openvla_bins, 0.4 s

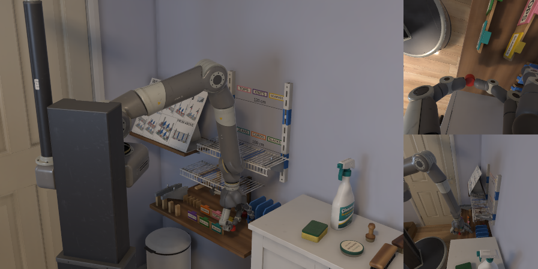R 127 377 2070, 3 94 33, 56 -29 78, 15, tips 0 -22 158, 30 112 166, 0 17 160, -30 112 167. Base. Camera 1131, 0 -94 -34

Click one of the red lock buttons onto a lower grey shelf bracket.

100 59 132 121 108 98 1 128 130 127 128 122 131 128 124 126 128 124 131 128 128 128
